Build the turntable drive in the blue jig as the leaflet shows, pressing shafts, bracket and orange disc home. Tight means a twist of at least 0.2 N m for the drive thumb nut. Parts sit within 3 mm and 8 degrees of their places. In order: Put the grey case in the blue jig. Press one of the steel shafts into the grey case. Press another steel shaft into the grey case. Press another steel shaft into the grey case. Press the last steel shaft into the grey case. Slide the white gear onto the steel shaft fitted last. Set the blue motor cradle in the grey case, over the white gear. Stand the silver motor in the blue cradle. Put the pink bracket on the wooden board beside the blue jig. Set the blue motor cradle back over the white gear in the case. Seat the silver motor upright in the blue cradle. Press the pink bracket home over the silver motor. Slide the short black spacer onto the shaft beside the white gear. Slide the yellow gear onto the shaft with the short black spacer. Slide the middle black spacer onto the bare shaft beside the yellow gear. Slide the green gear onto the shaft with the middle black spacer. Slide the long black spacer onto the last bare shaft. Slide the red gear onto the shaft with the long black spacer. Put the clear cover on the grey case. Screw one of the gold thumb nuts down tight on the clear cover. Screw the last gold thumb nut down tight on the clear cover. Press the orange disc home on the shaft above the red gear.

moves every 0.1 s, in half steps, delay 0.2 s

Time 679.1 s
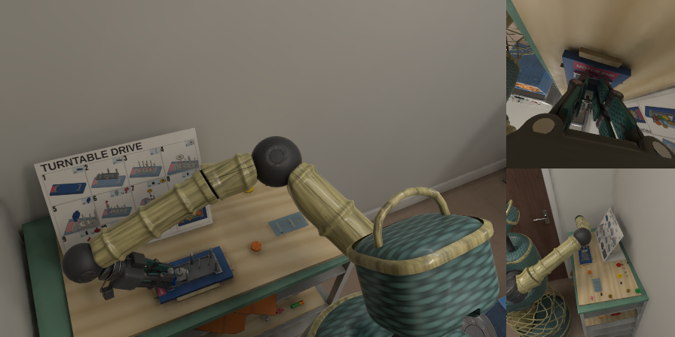C546 R465747390565570529460499591019e531664417

hold
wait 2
R501500498500500500510
R501500498500500500506
Re498494495
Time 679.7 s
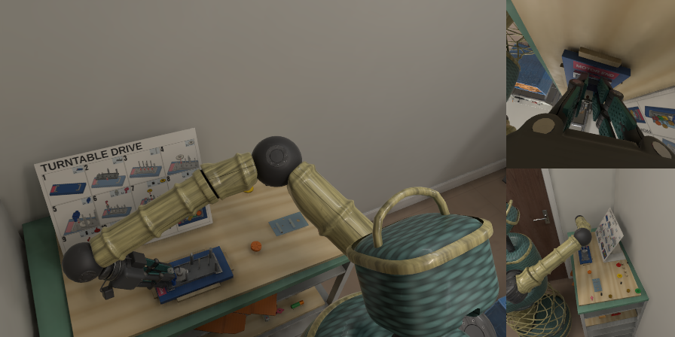C546 R465746390565570529460499591020e531664417

hold
hold
R500482500
R500458500e507462488
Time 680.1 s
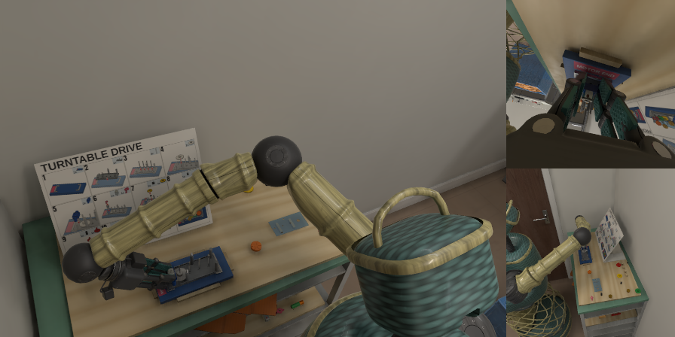C546 R465747390565570529459499591025e531663416

R502432501
R502418501
R523428512502506505500e538434497
R554448527508516515500
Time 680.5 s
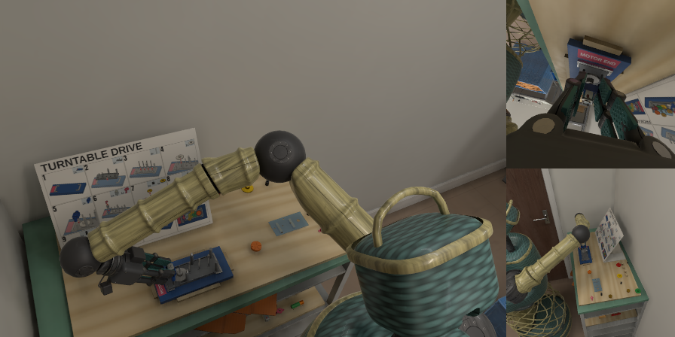C546 R465734390565570529459499591025e534654414

R585468541513524523500
R602488550514530528503e616438562
R609498554513534530500e631448568
R611500555513534530504e639454563
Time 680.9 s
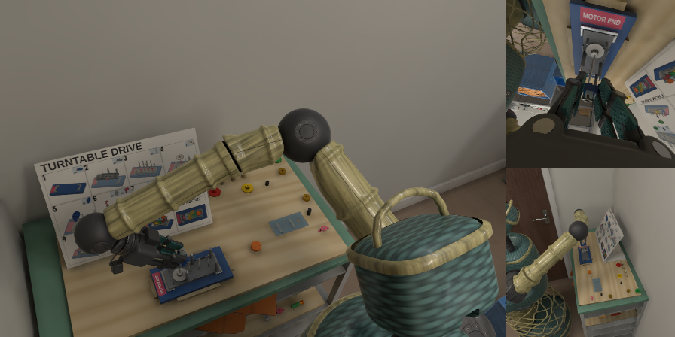C546 R481726398558578526475486596026e553638422

R613500556512536529500e643458554
R611500555510536528503e647464547
R611500555507538529500e655472542
R611500555507538529503e658480535
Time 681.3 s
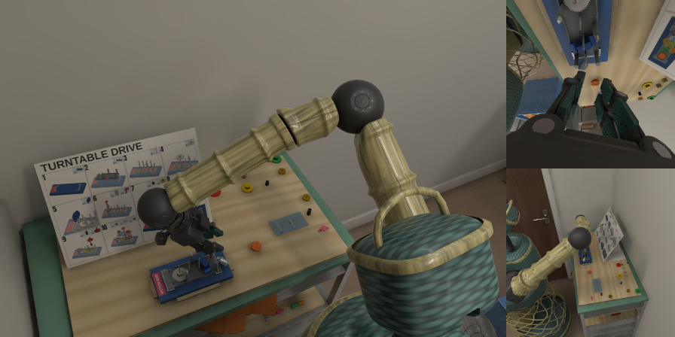C546 R505727410545587520504475597032e583629434

R609500554506538526500e662488528
R609500554505540525500e666496521
R609498554503540524500e671506512
R609498554503540524505e673514504
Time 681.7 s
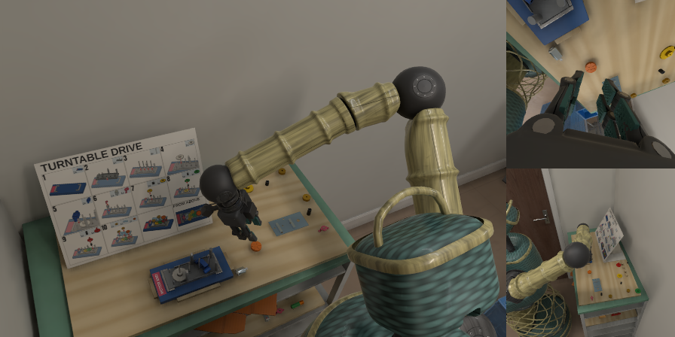C546 R529727421531594514537475589036e618626440

R609500551501540523500e673526495
R604498551499540522500e670534487
R602498550498540521503e665544480
R603498553496540520500e663552471
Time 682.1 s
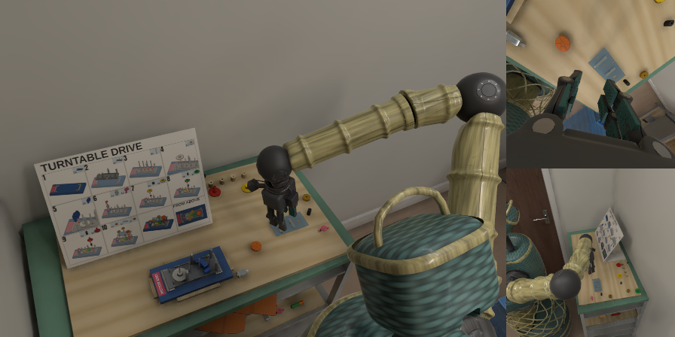C546 R552727433516598507566484574041e656632439

R599508548495538518500e649562468
R587528544496534516500e627570470
R565552535496526512505e591566483
R536576517497514505500e542550502
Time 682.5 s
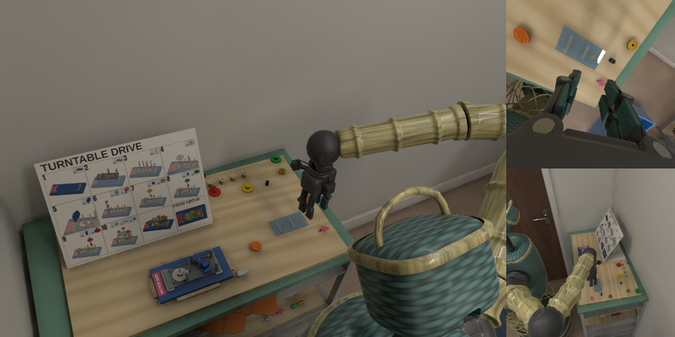C546 R571728442504600501583496555044e688645433

R511582506e502532517
R500572500e489522521
R498548499
R498522499
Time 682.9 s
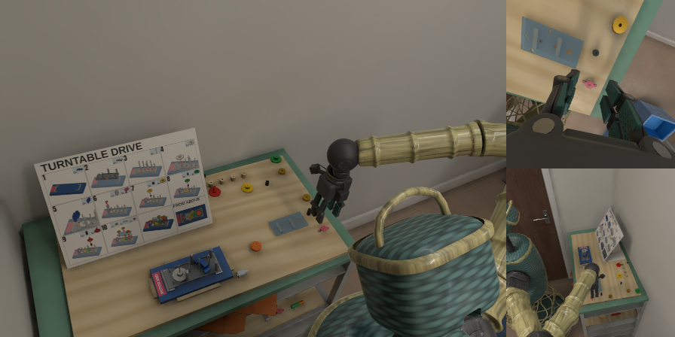C546 R578744446500600500588500547049e693654435

R498504499500500500503
R499498497500500500503
R501498498500500500503
R500500500
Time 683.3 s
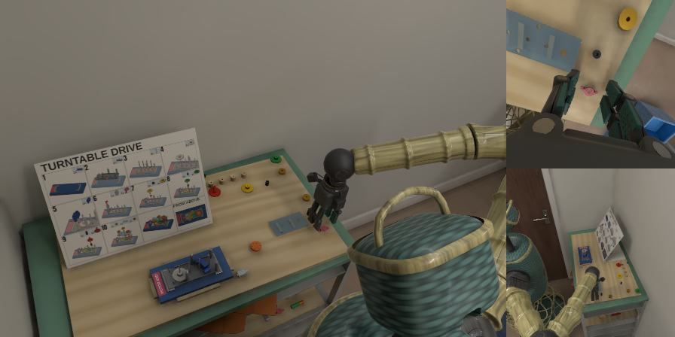C546 R578749446500600500588500547052e692654436

hold
hold
hold
R503514504502508501486
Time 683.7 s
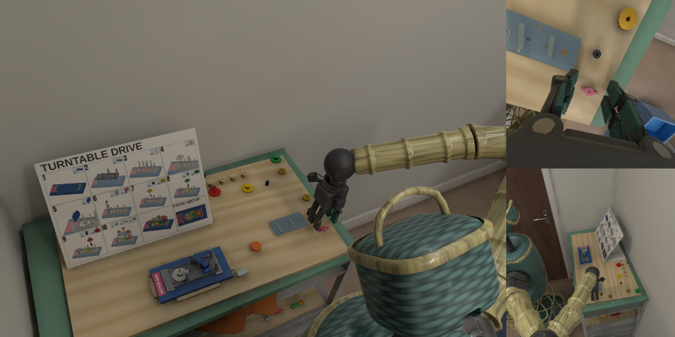C546 R578749446500600500588500547052e692654436

R503528506502514501483
R502528505500510500500
R499518502500504500500
R498508499
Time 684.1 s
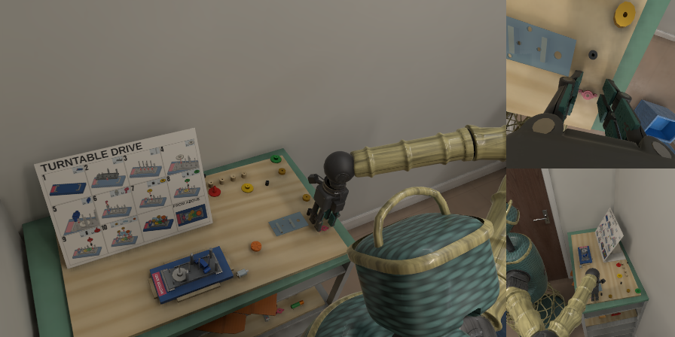C546 R579753447500600500591500541035e692655437

hold
hold
R500500500500500500481
hold
hold
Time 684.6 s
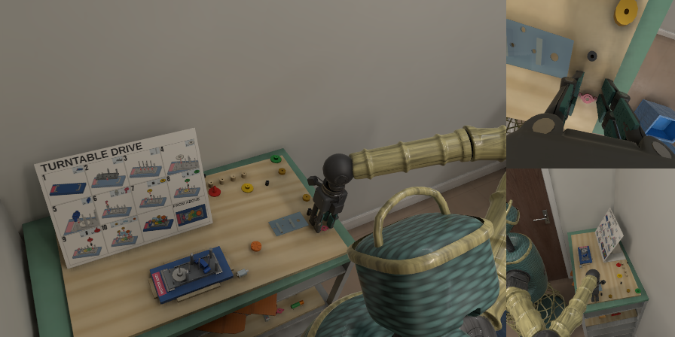C546 R579754447500600500591500541034e691655437

hold
hold
hold
R500474500500500500490e508498493
R500448500e512490486
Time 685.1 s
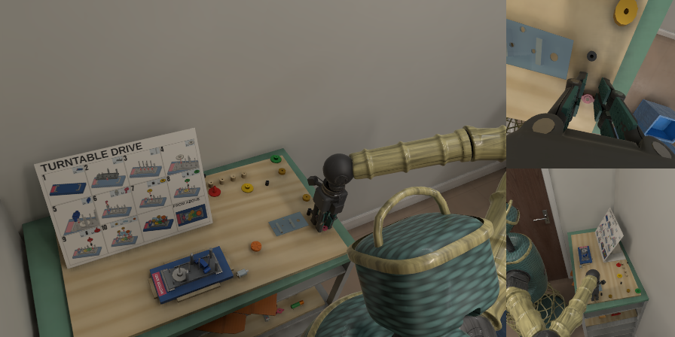C546 R579754447500600500591500541023e692656437

R501430498e513480480
R497428496e506476480
R488430493498496499500e499472486
R473434488498490499500e482468495
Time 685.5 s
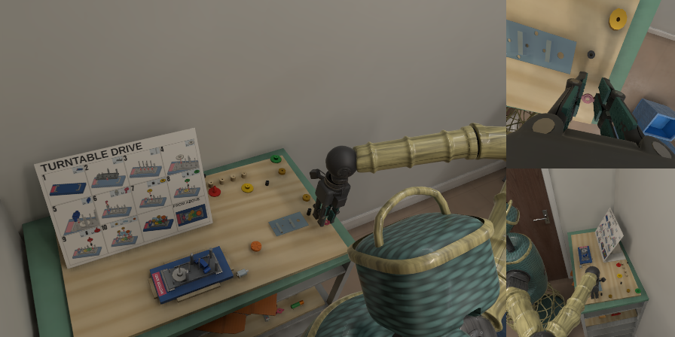C546 R579741447500600500591500541023e694652433

R442454473500478500500e446460512
R411474455501466498500e411456530
R392490444501458498500e386458539
R384498442500454500500e378466541
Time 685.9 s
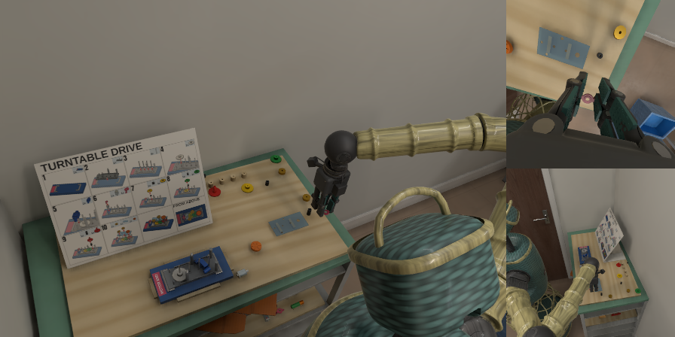C546 R570731443500600500586500551023e683644435

R384502442499452502500e375474538
R383502439499452502500e373482534
R383502439499454502500e371486529
R382502441499454502500e370492523
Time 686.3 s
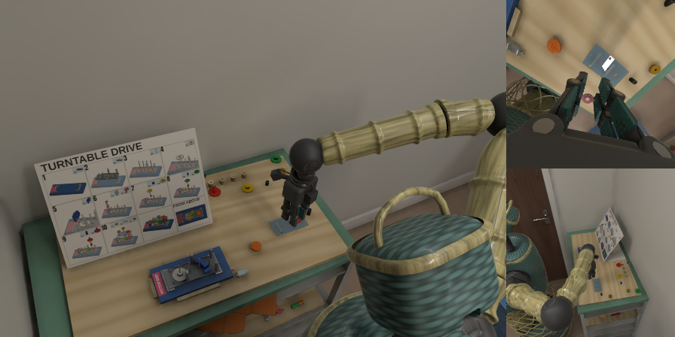C546 R543730429501600501560499580023e656637443

R382502441499454502500e371496517
R382502441499454502500e369504512
R382500441499454502500e372508506
R382500441499452502500e372514502
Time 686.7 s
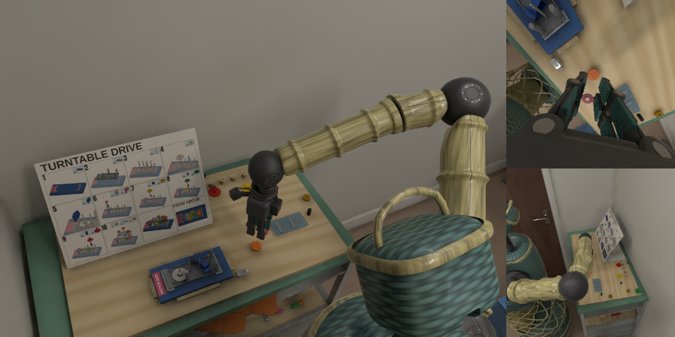C546 R517730416501600501530499595023e627636447

R383500442499452502500e375516497
R382502441499454502500e376520490
R382502441499454502500e377524484
R383502442499454502500e380528479
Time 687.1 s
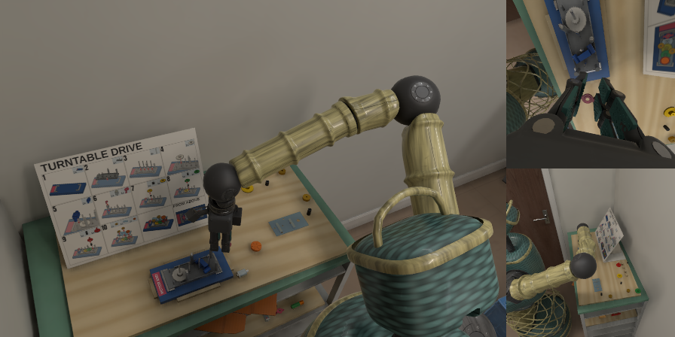C546 R492730403501600500496500600023e599639445

R384506445501454503500e384530474
R395516451501458503500e393536475
R429532467501472503500e427534484
R469544486499488502500e463528496
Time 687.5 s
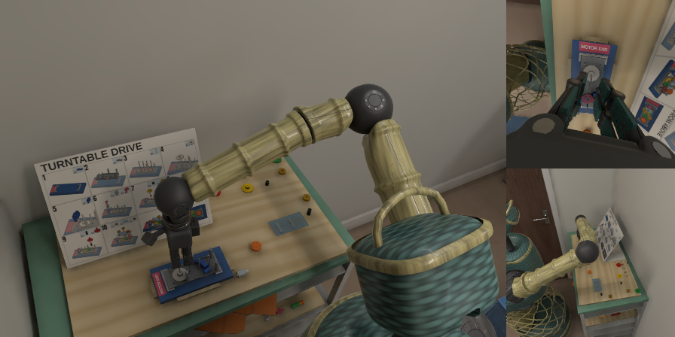C546 R471731393501600500467500594023e573645440

R494532499e491516504
Re500506504
hold
R500500500
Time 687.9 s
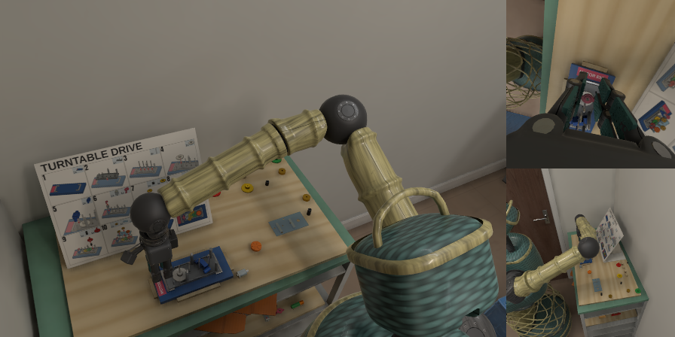C546 R464738390500600500458500591023e569649440

R496502500
R476502489
R451504478e455510478
R422508467e430518465
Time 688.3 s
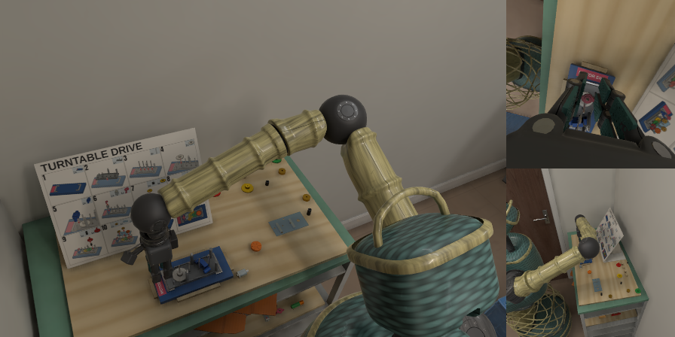C546 R462738389500600500458500591023e566649439

R407516462e416526457
R426534469501500503500e430528465
R456554481e455532483
R483558493e475530496
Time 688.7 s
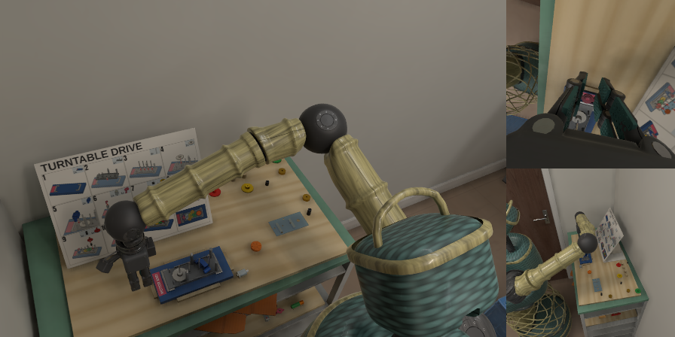C546 R447741382501600500458501591023e551654431

R496550500e487524502
R501530498
R501510498
hold
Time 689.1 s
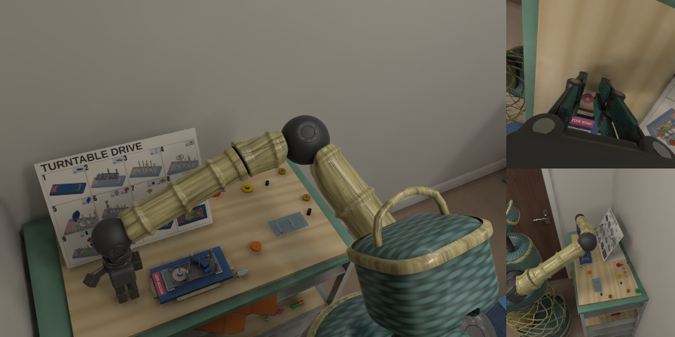C546 R443752381500600500458500591023e547660430

hold
R500500500
R500504500
R500506500
R500506500
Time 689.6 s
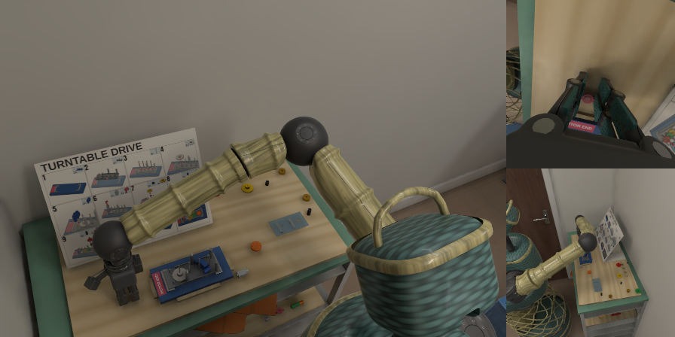C546 R443753381500600500458500591023e547660430

R500506500
R500506500
R500504500
R500500500
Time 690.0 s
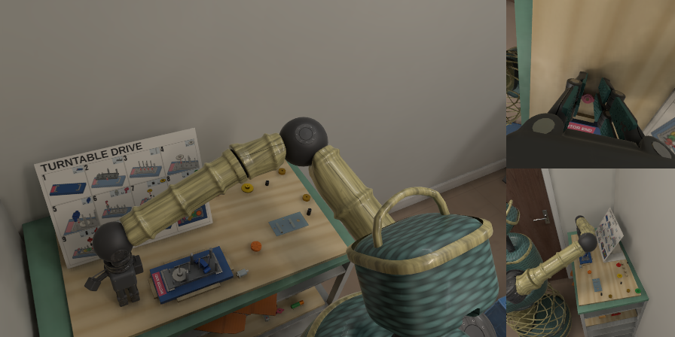C546 R443754381500600500458500591023e547660430

hold
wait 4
R500500500500500500507
hold
R500500500500500500512
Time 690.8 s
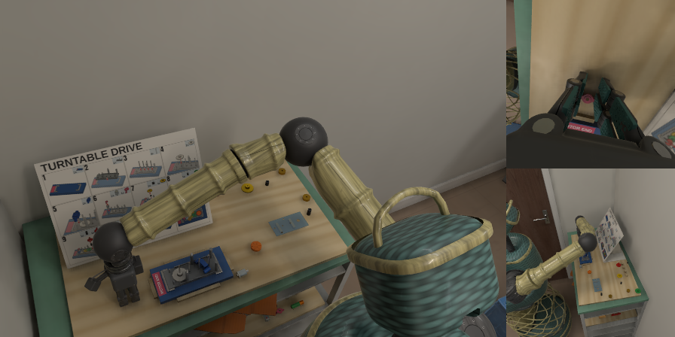C546 R443754381500600500458500591023e547660430

hold
hold
hold
R500488500
R500464500
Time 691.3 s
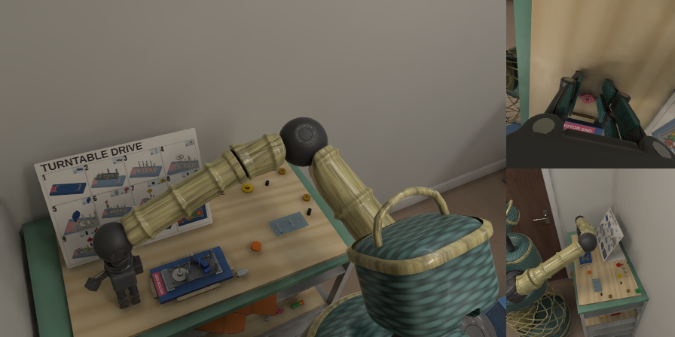C546 R443754381500600500458500591035e547660430

R502436501e514470496
R503418499e518464496
R513414505e527462501
R539422516e547460514
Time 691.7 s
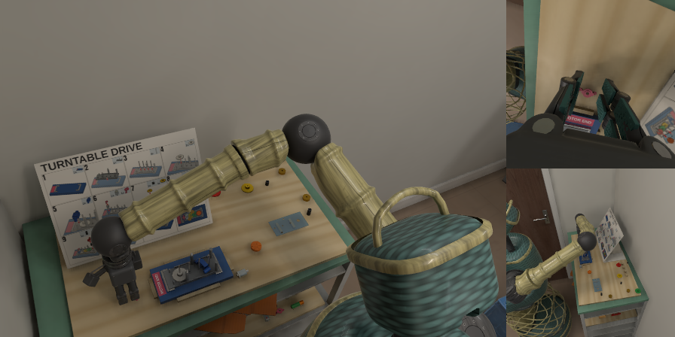C546 R444742381500600500458500591035e549654429

R568442530e571462529
R596468545e594472546
R615492552498500499506e607484555
R620500555e614488554
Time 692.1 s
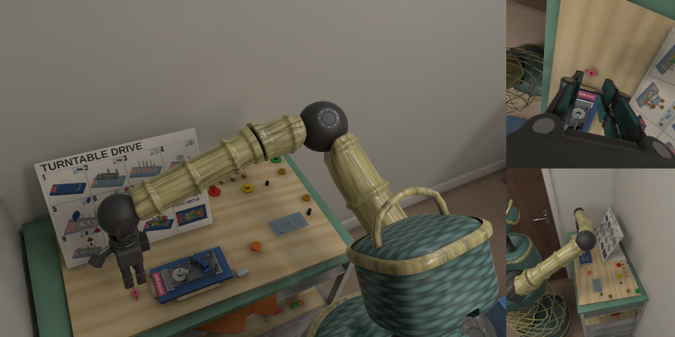C546 R457729387499600500458499591035e564646435

R620500555501500498511e618490547
R619500553e619494541
R607506546499500497523e606500534
R577514534e575506524
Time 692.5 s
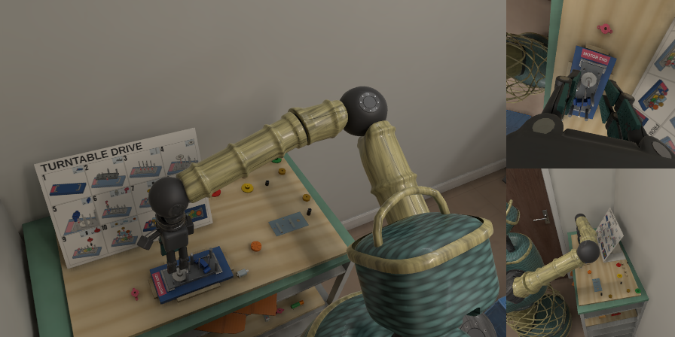C546 R482729398499600501458499591051e589644446

R544520519e542510515
R517514507
R504504502
hold
